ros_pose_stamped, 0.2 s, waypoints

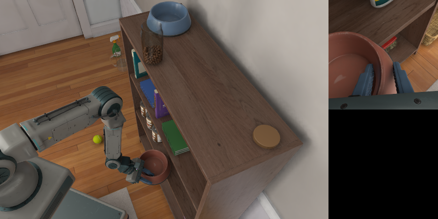R 380 -307 73, 14 -70 -70, -99 -15 -5, 31. Camera -38 -557 1280, 56 23 -80, 37 -93 -1
pose: {position: {x: 0.3804, y: -0.3070, z: 0.0734}, orientation: {x: 0.692, y: -0.607, z: 0.311, w: 0.235}}
gripper: {position: 0.0314}

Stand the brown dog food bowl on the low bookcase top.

pose: {position: {x: 0.3536, y: -0.2629, z: 0.0865}, orientation: {x: 0.666, y: -0.636, z: 0.298, w: 0.252}}
gripper: {position: 0.0004}
